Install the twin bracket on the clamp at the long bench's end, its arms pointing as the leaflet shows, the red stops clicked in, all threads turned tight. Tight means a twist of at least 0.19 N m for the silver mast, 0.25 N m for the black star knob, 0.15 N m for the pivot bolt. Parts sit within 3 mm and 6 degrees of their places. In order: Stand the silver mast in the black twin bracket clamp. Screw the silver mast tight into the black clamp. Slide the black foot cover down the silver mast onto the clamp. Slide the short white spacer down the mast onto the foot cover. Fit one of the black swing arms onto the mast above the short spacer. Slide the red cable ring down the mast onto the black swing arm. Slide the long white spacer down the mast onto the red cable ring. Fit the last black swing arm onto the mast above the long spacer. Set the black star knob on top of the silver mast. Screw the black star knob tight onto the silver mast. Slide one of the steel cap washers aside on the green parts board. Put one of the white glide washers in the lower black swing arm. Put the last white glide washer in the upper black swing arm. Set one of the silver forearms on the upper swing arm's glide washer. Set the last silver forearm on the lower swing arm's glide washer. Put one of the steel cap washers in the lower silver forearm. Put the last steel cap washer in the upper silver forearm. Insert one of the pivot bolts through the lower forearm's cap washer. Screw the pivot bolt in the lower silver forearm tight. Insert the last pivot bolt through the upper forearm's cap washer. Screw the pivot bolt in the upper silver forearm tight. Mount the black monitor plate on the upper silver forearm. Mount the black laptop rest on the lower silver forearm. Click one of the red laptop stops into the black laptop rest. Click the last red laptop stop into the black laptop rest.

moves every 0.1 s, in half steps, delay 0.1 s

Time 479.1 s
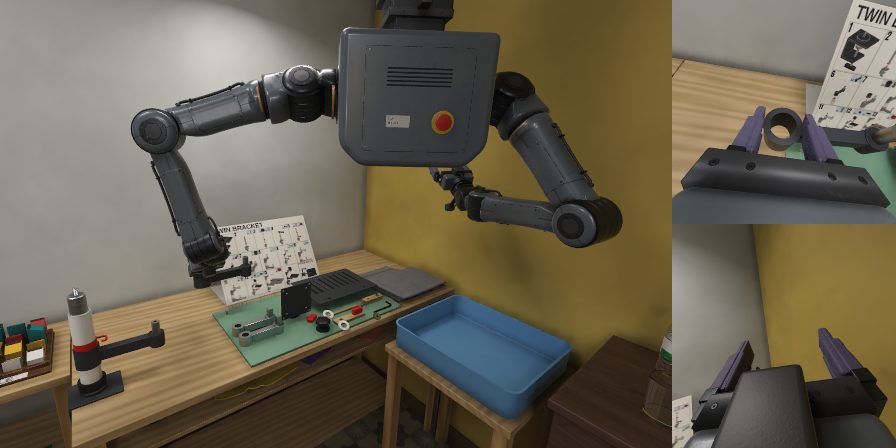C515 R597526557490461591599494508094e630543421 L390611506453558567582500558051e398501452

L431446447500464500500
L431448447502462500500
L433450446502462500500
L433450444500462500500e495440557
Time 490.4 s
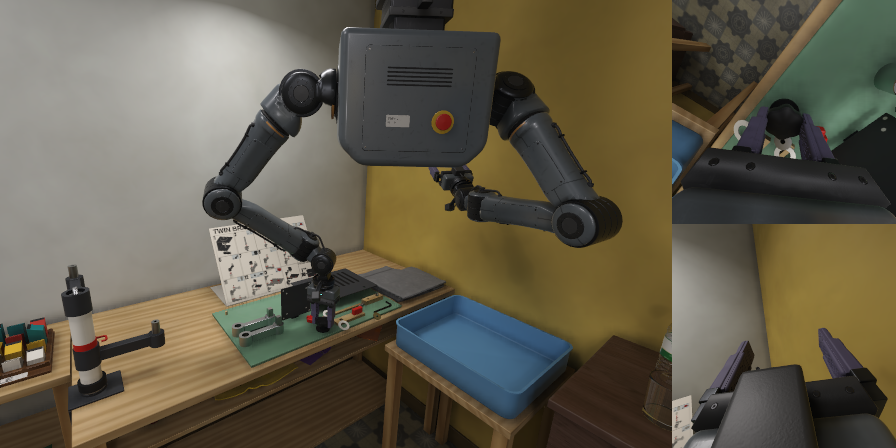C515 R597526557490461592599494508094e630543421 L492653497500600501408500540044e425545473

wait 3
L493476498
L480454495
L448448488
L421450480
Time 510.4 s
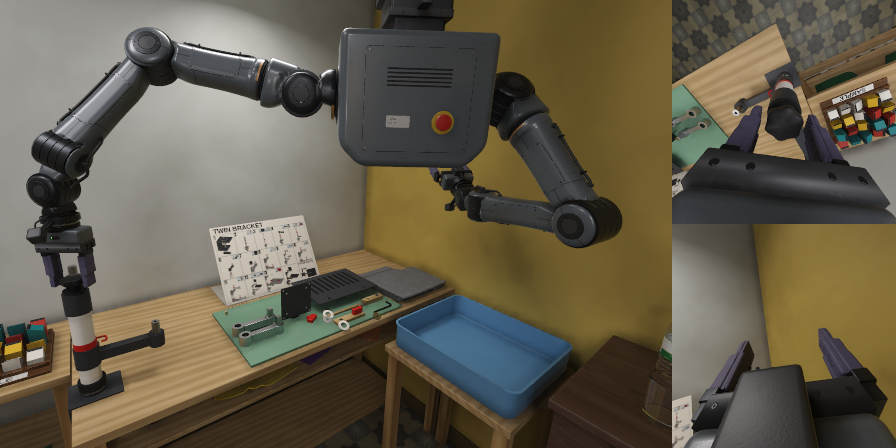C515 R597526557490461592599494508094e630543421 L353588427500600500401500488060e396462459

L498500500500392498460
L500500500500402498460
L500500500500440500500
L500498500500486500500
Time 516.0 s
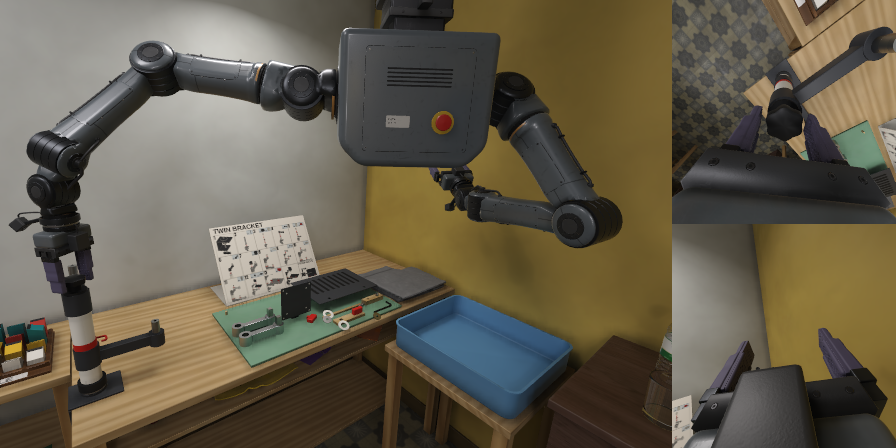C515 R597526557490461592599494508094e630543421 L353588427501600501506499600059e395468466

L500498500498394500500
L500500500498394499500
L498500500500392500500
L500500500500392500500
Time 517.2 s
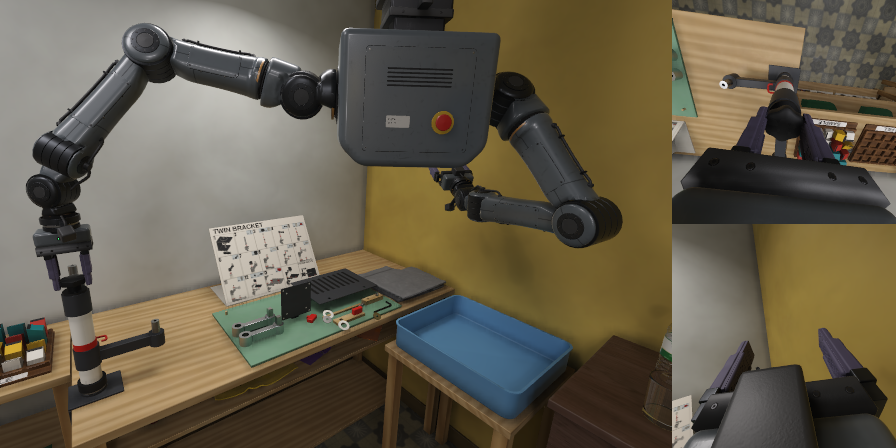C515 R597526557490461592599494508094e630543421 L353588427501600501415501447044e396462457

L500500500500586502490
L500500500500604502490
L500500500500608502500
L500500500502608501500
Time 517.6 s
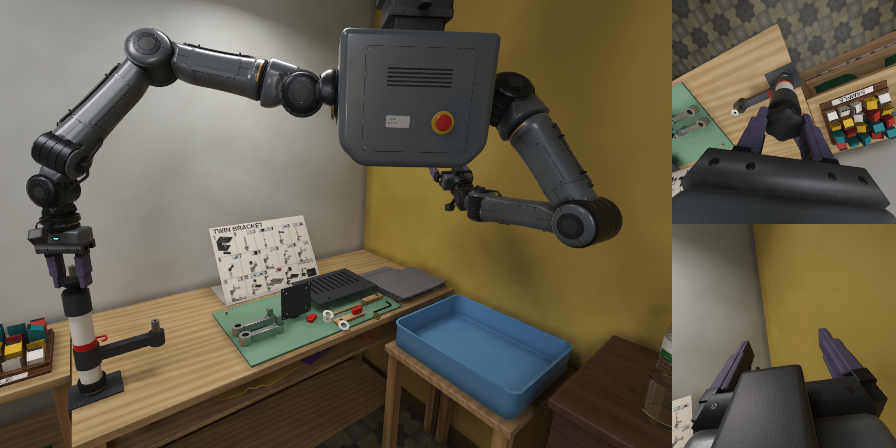C515 R597526557490461592599494508094e630543421 L353588427501600500401501516044e396464461

L500500500502606501500
L500500500502606501500
L500500500502608501500
L500500500502608501500
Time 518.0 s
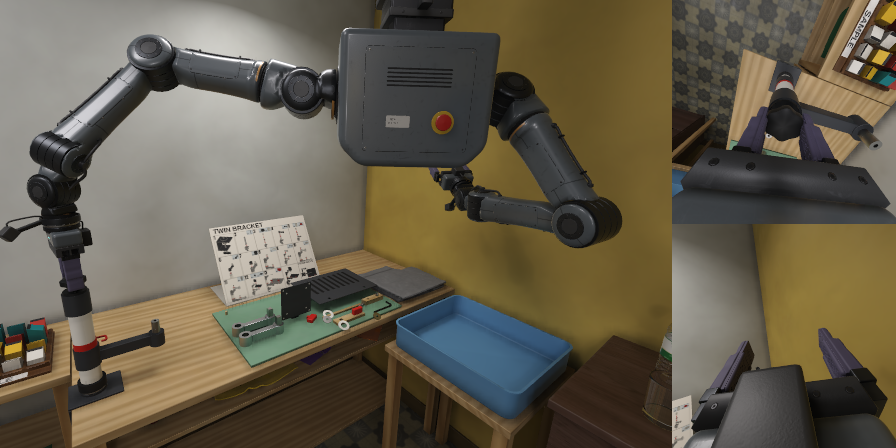C515 R597526557490461592599494508094e630543421 L353588427501600500444501583044e395466464

L500500502502608501500
L500500502504606501500
L500500500504606499500
L500500500504608499500
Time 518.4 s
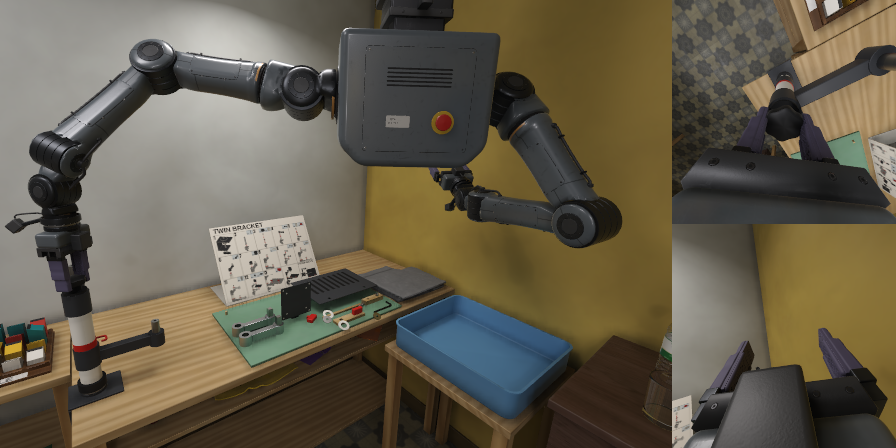C515 R597526557490461592599494508094e630543421 L353588427500600499512501599044e395467466

L500500500504608499500
L500500502504608499500
L500500502504608499500
L500500500503606497500
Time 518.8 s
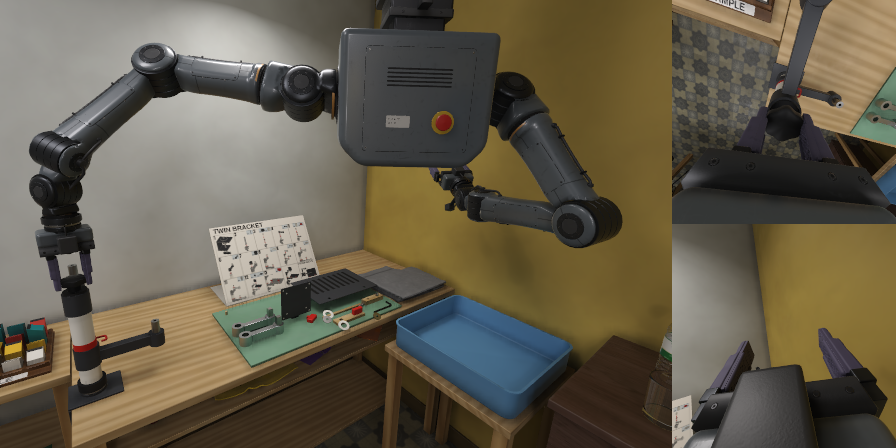C515 R597526557490461592599494508094e630543421 L353588427500600499581501559044e395469467

L502500500503606497500
L502500500503608497500
L500500500501608498500
L500500500501608498500
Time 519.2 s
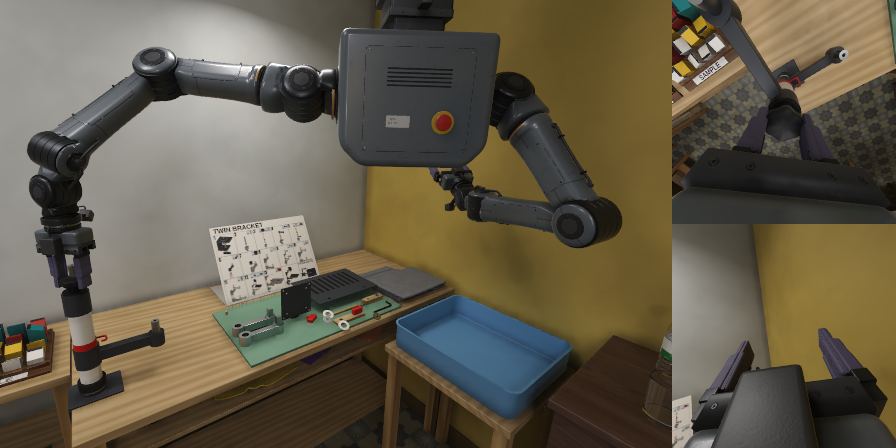C515 R597526557490461592599494508094e630543421 L353588427499600500598501482044e394470469

L500500500501602498500
L500500500500584498500
L500500500500564498500
L500498500500554498500
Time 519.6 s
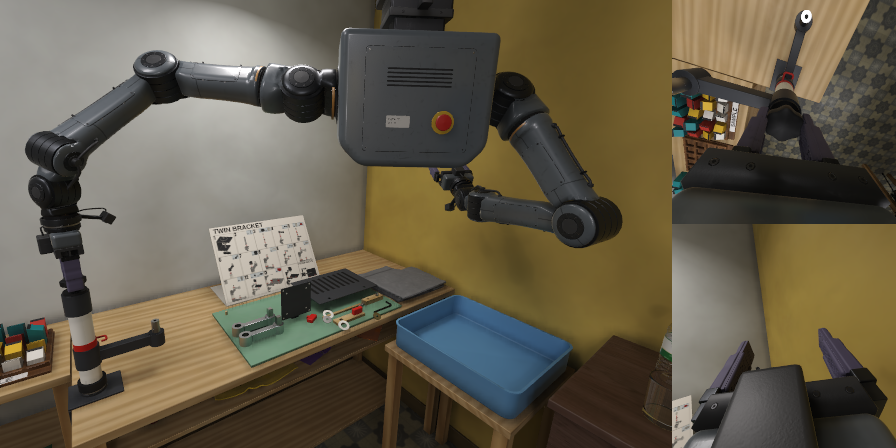C515 R597526557490461592599494508094e630543421 L353589427500600501564501423044e394472469

L500498500500552498500
L500498500500552498500
L500498500500552498500
L500498500500552498500
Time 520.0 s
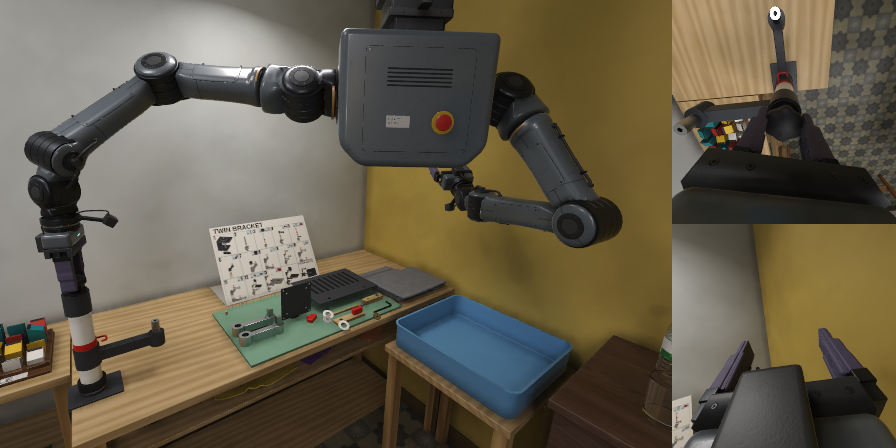C515 R597526557490461592599494508094e630543421 L353589427500600501530501405044e394473470

L500498500500548500500
L500498500500532500500
hold
hold
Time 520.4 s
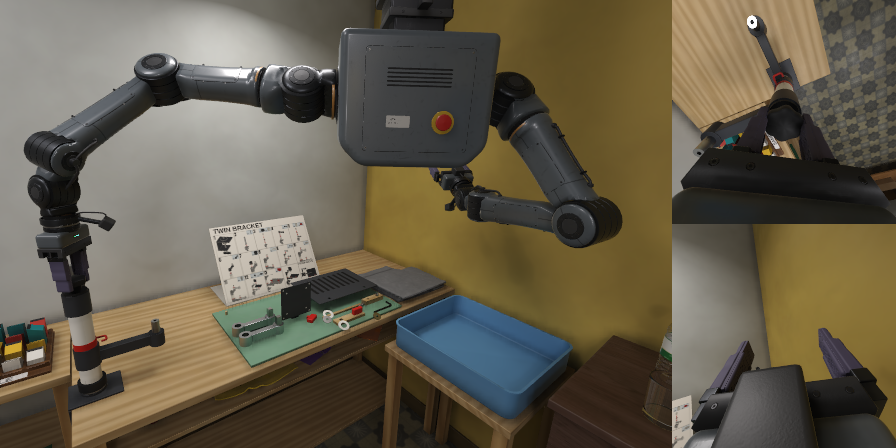C515 R597526557490461592599494508094e630543421 L353589427500600501504501400044e394473470

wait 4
L500496500
hold
hold
L500496500500502500516
hold
hold
hold
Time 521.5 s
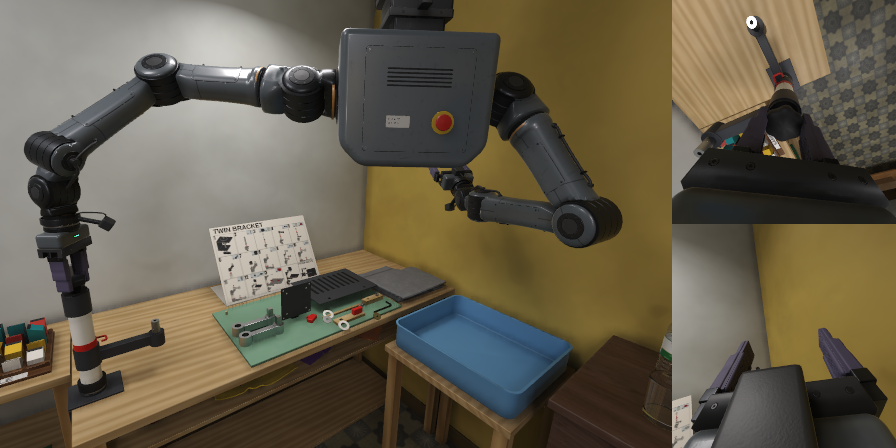C515 R597526557490461592599494508094e630543421 L353588427500600501503501400058e394473470

L500500500
hold
L500502500500476500500
L500500500500434498500
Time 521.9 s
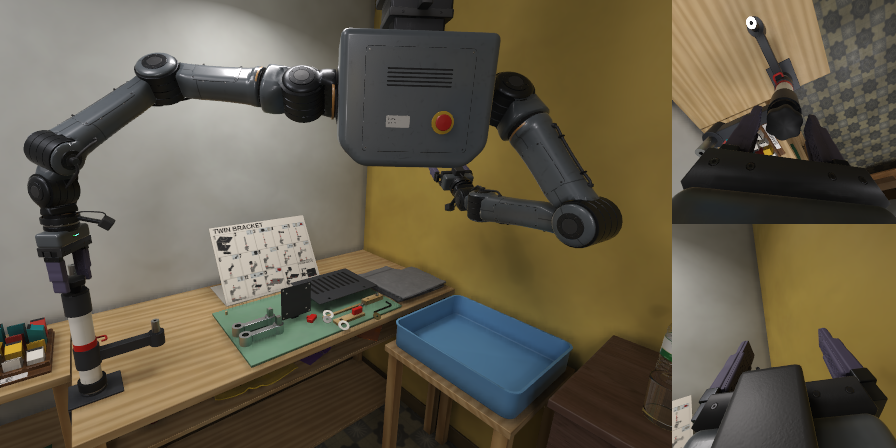C515 R597527557490461592599494508094e630543421 L353588427500600501510501401060e394473470

L500500500500404498500
L500500500498396500500
L500500500500394500500
L500500500500392500500
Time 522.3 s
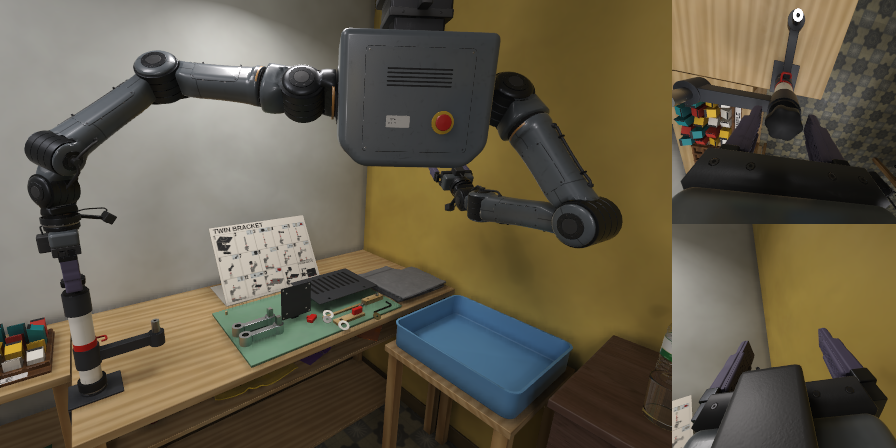C515 R597526557490461592599494508094e630543421 L353588427501600501569500427060e394472470

L500500500500394500500
L500500500500394500500
L500500500500394498500
L500500500500394498500
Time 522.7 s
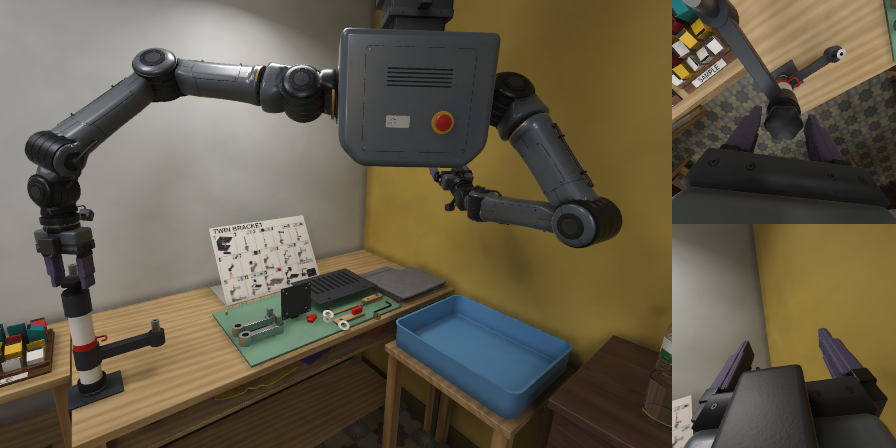C515 R597526557490461592599494508094e630543421 L353588427501600501599499510060e394471468

L500498500498394500500
L500498500498394500500
L498500500500394500500
L500500500500394500500
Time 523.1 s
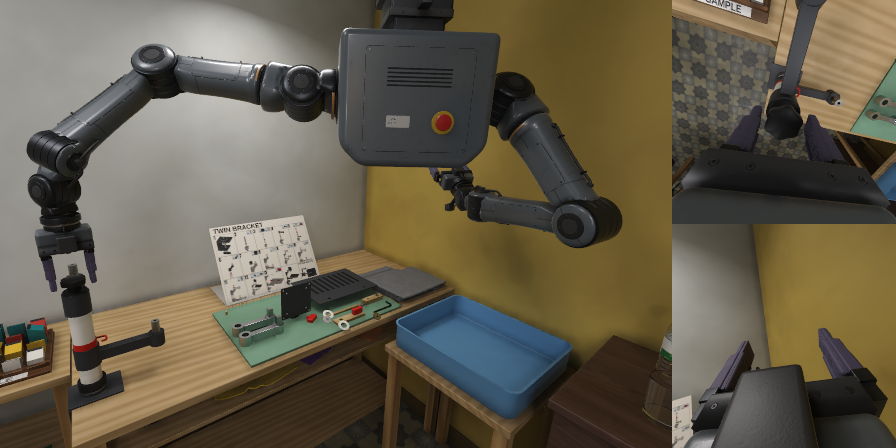C515 R597526557490461592599494508094e630543421 L353588427500600501569499572060e395469467

L500500500500394498500
L500500500500394498500
L500500500500394500500
L500500500498394500500
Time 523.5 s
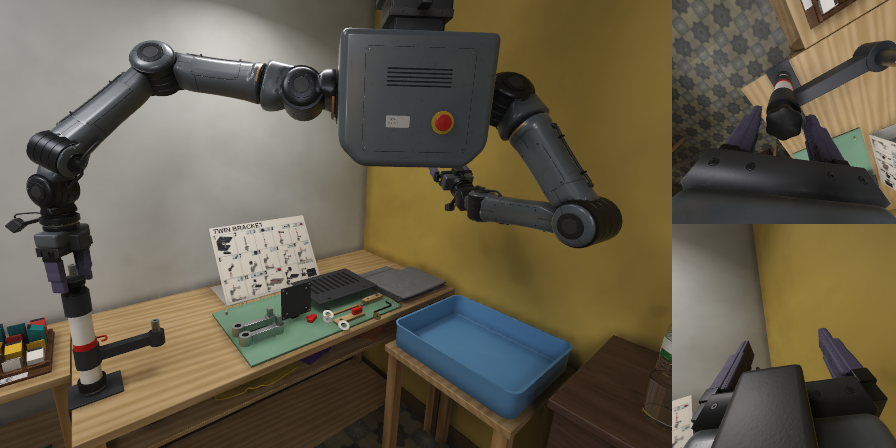C515 R597527557490461592599494508094e630543421 L353588427501600501495499600060e395468465

L500500500498394499500
L500500500500394498500
L500500500500394500500
L500500498498394500500
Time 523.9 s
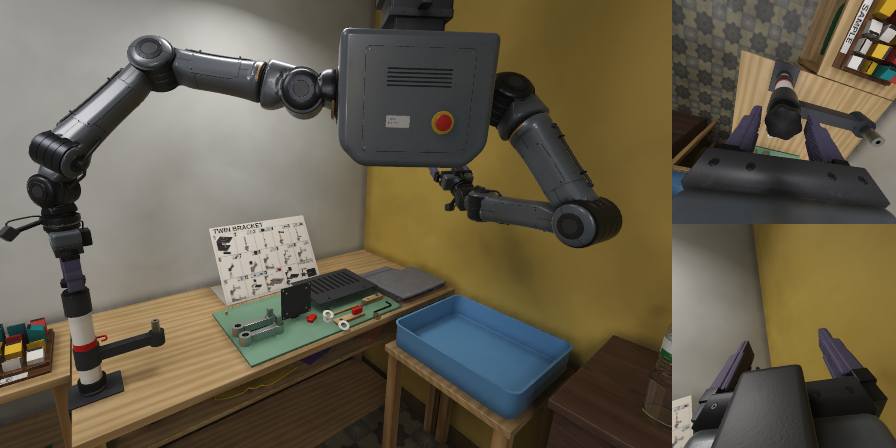C515 R597526557490461592599494508094e630543421 L353588427501600501418500558060e395465463

L500500500500394500500
L500500500500394500500
L500500500500394498500
L500500500500394498500
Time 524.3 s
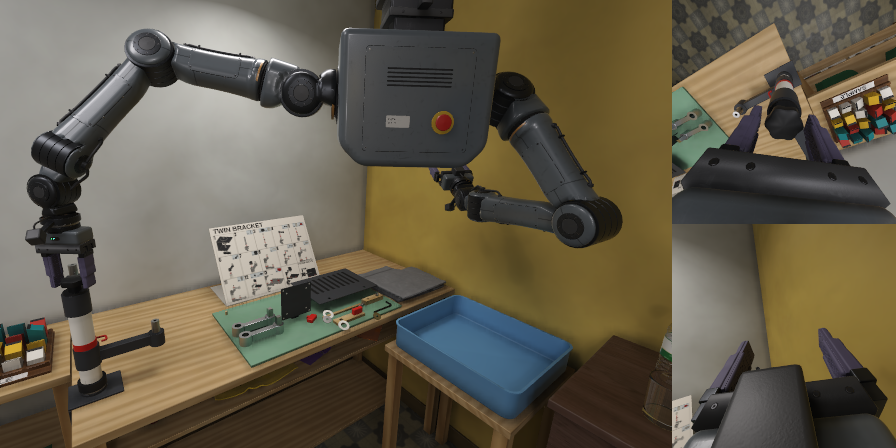C515 R597526557490461592599494508094e630543421 L353588427500600500400500490060e396463460

L500500500500418498500
L500500500500460500500
hold
hold
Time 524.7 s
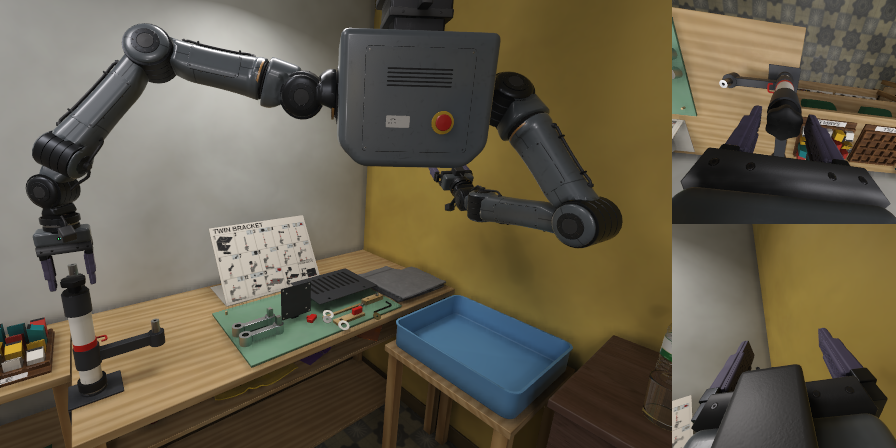C515 R597526557490461592599494508094e630543421 L353588427501600501416501445060e396462457

L500500500500502500460
L500500500500500500460
L500500500500500500460
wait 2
L500500500500500500460
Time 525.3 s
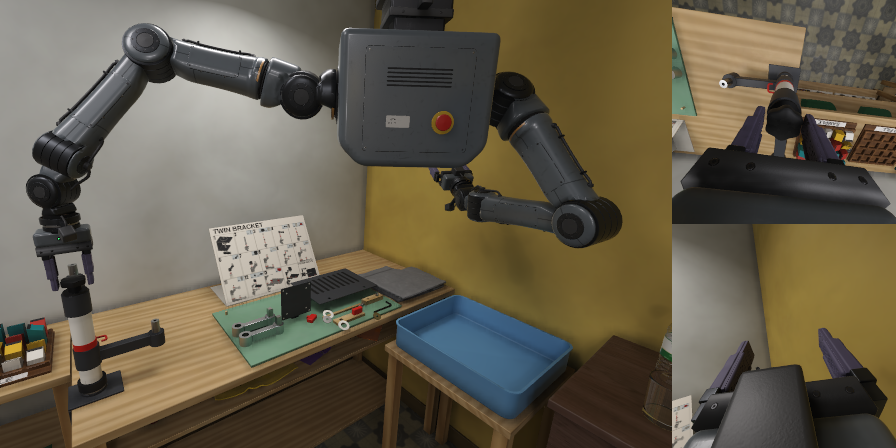C515 R597526557490461592599494508094e630543421 L353588427501600501416501446046e396462457

L500500500500500500490
L500500500500500500490
L500500500500510500490
L500500500500528500500
L500500500500544500500
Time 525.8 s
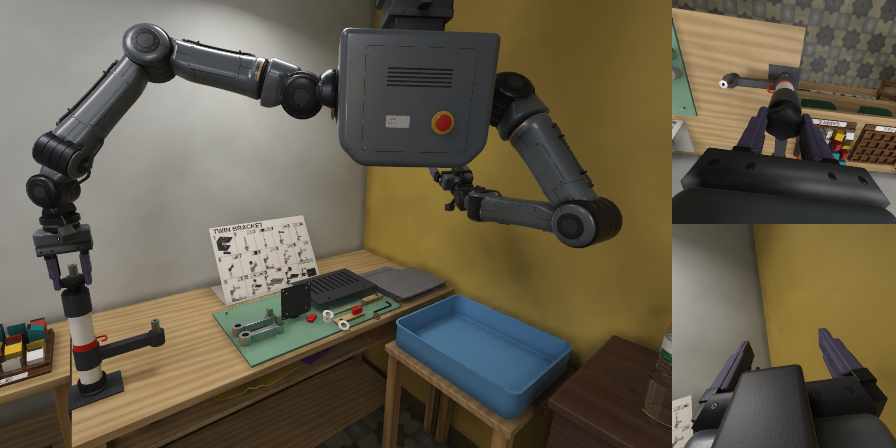C515 R597526557490461592599494508094e630543421 L353588427501600501415501447044e396462457

L500500500500548500500
L500500500500548500500
L500500500500548500500
L500500500500548500500
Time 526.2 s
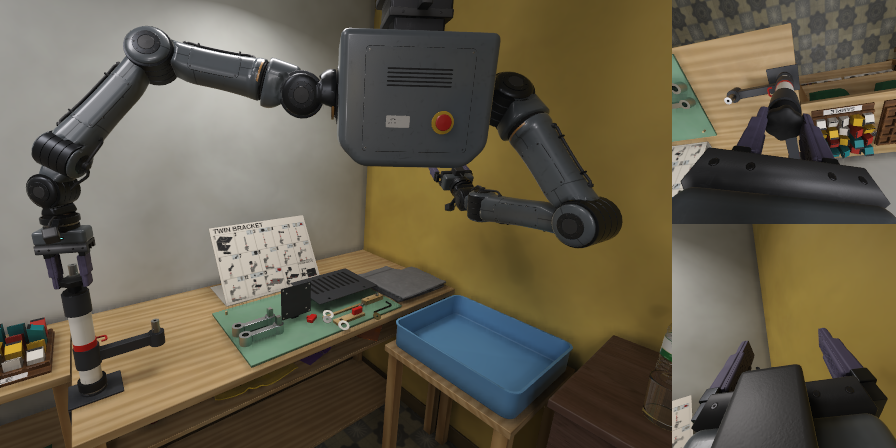C515 R597526557490461592599494508094e630543421 L353588427501600500403501476044e396463459

L500500500500550502500
L500500500500550502500
L500500502502550500500
L500500502502540500500
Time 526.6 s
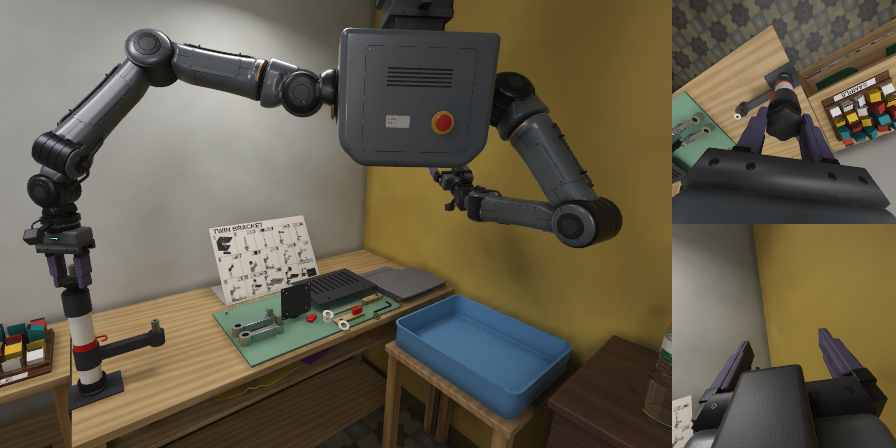C515 R597526557490461592599494508094e630543421 L353588427500600500401500513044e396464461

L500500500500522500500
hold
hold
hold
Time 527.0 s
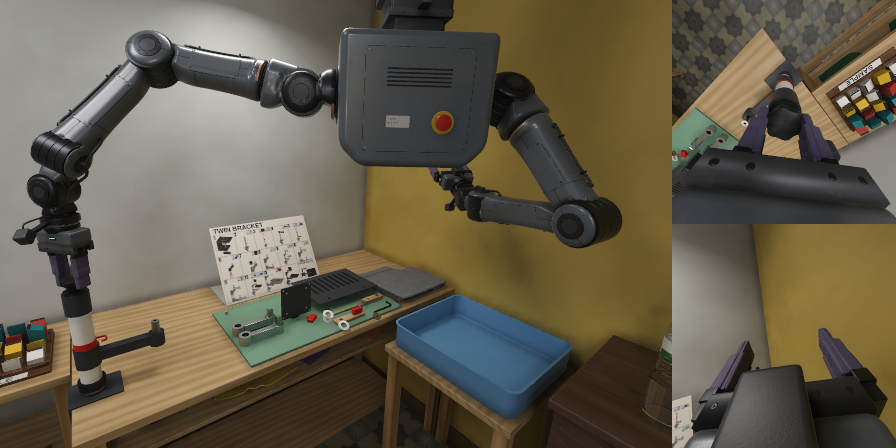C515 R597526557490461592599494508094e630543421 L353588427500600501403500524043e395464461

hold
hold
L500502500
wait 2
L500502500500528500500
L500502500500550500500
L500502500500560500500
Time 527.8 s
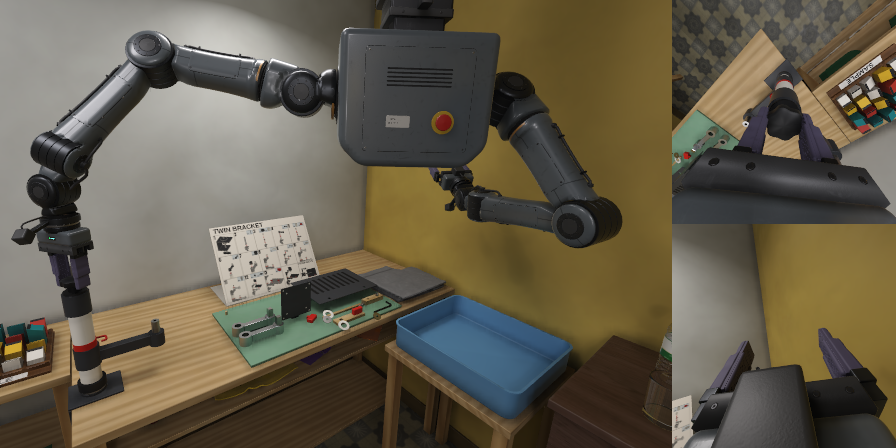C515 R597527557490461592599494508094e630543421 L353588427500600501405500530043e395464461

L500502500500560500500
L500502500500560500500
L500502500500562500490
L500502500500562500490
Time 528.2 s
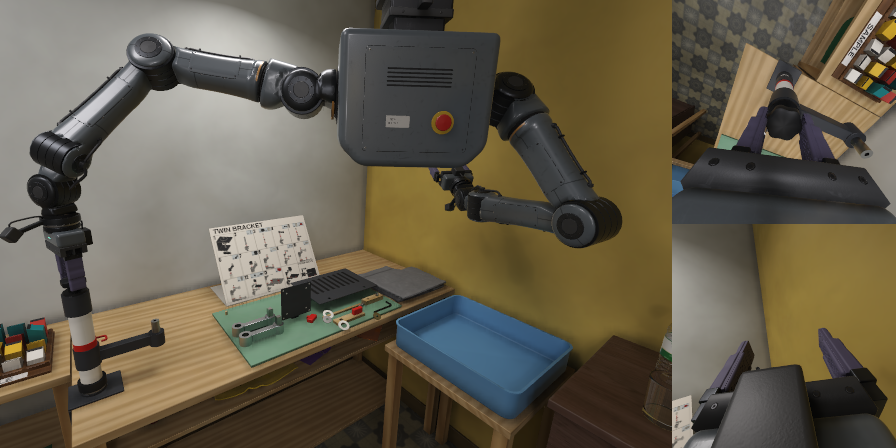C515 R597527557490461592599494508094e630543421 L353588427501600500423500564045e395465463

L500500500502562500490
L500500500502560500500
L500500500500558502500
L500500500500562502500
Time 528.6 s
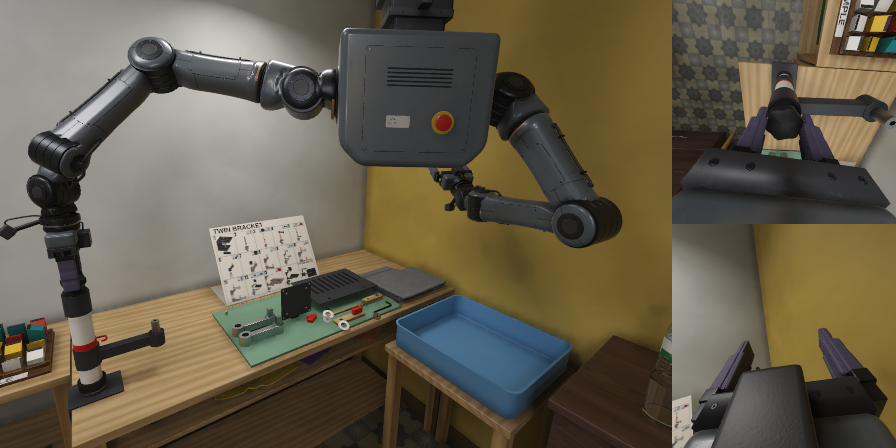C515 R597527557490461592599494508094e630543421 L353588427501600501459500591045e395467464

L500500500500562500500
L498500500500560500500
L498500500500558500500
L500500500502558501500
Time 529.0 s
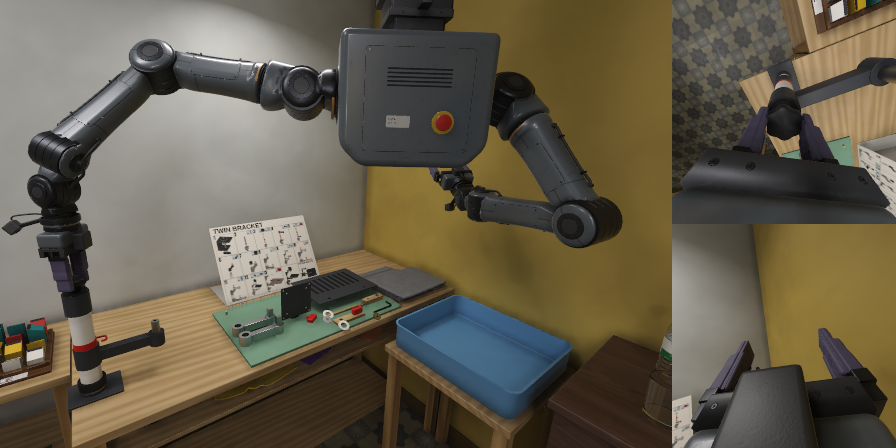C515 R597526557490461592599494508094e630543421 L353588427501600500499500600044e395468465

L500500500502562501500
L500500500500560500500
L500500500500560500500
L500500500500558500500
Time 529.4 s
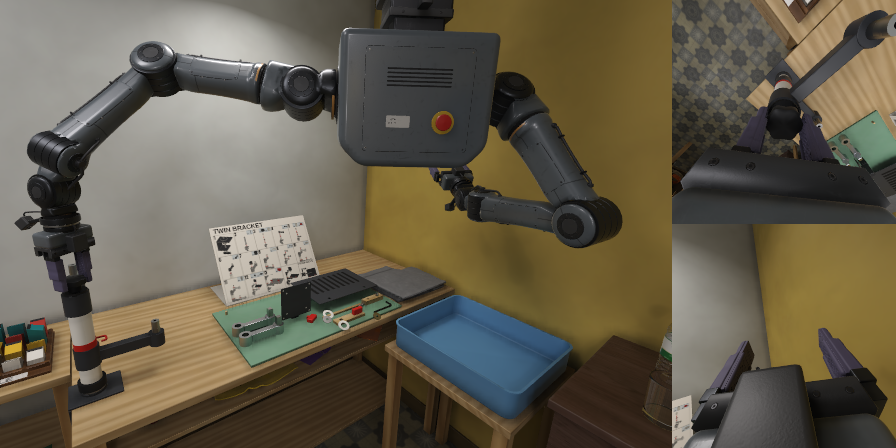C515 R597526557490461592599494508094e630543421 L353588427500600500534499594045e395468466

L500500500502558500500
L500500500502562500500
L500500500500562500500
L498500500500560502500
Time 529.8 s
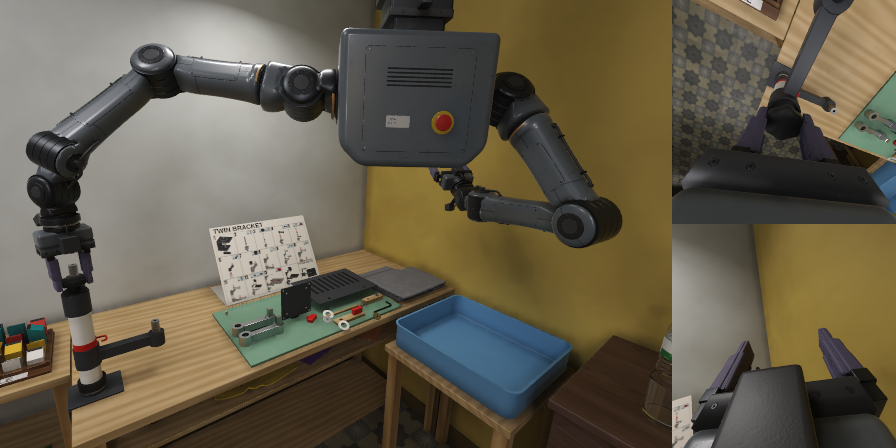C515 R597526557490461592599494508094e630543421 L353588427501600501568499573045e394469467

L499500502502558501500
L500500500502558500500
L500500500500560500500
L500500500500562500500
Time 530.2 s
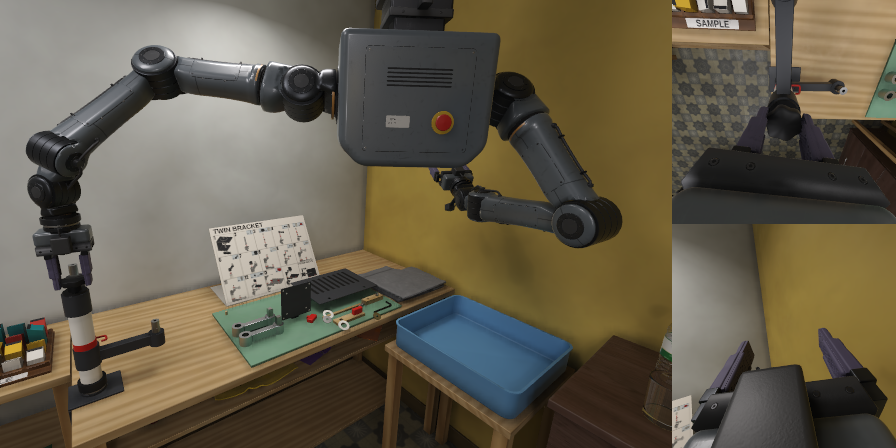C515 R597526557490461592599494508094e630543421 L353588427500600501591499542045e394470467

L500500500500560500500
L500500500500560500500
L500500500500558500500
L500500500502558500500
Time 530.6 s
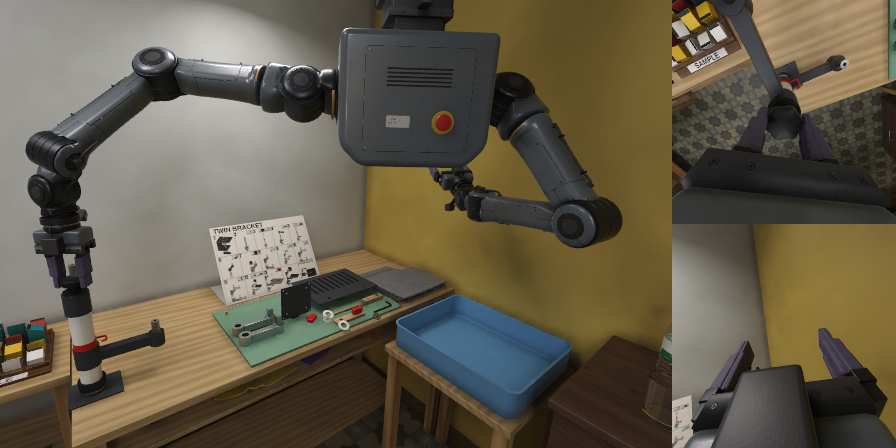C515 R597526557490461592599494508094e630543421 L353588427500600500600500501044e394470468

L500500500502562500500
L500500500500562500500
L500500500500556500500
L500500500500536500500
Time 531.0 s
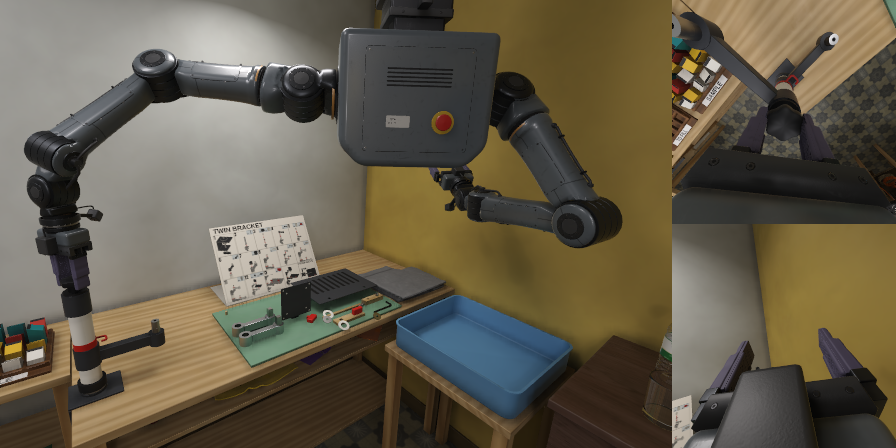C515 R597526557490461592599494508094e630543421 L353588427501600501590500457044e394472469

hold
hold
hold
hold
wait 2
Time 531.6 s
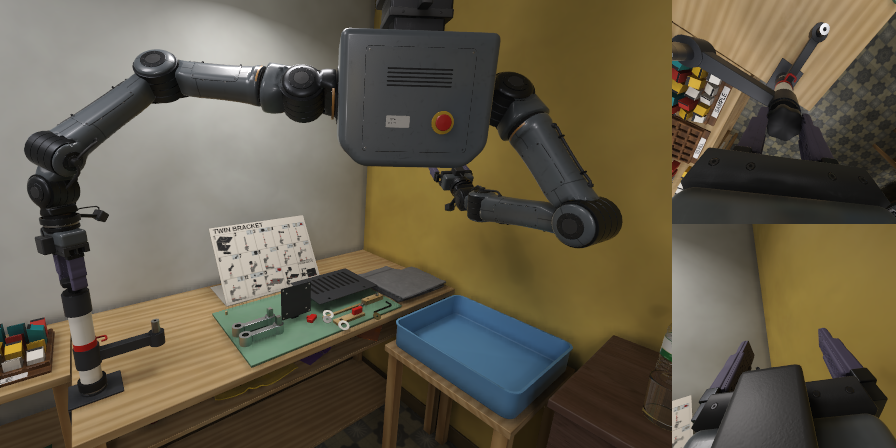C515 R597526557490461592599494508094e630543421 L353588427501600501587500450043e394472469

L500500500500528500500
L500500500500552500500
L500500500500562500490
L500500500500562500490
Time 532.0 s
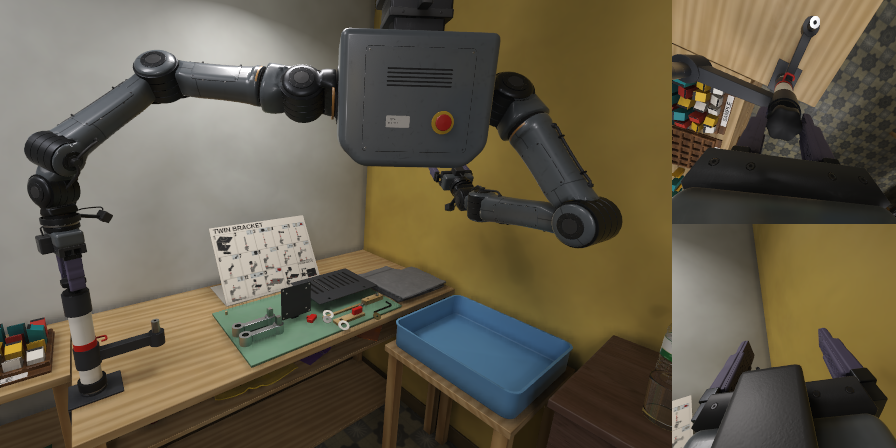C515 R597526557490461592599494508094e630543421 L353588427501600501574500433045e394472469

L500500500500560500490
L500500500500560500500
L500500500500558500500
L500500500502562500500
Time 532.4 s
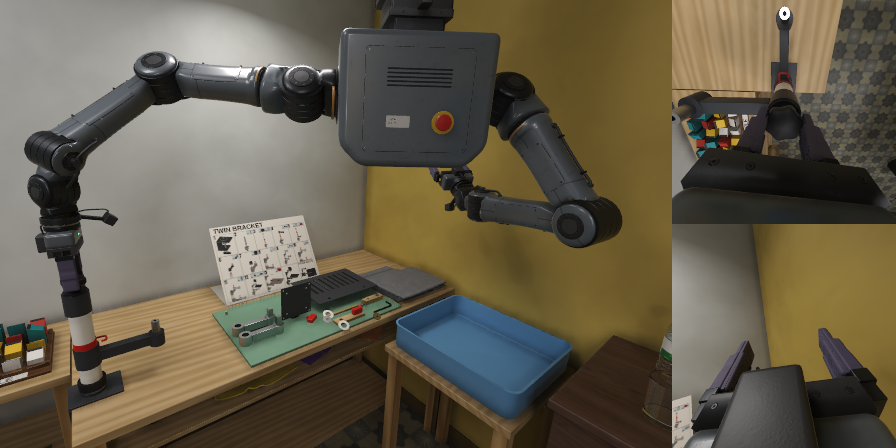C515 R597526557490461592599494508094e630543421 L353588427501600500538500407045e394472470

L500500500502562500500
L500500500500556502500
L500500500500536502500
L500500500500516500500
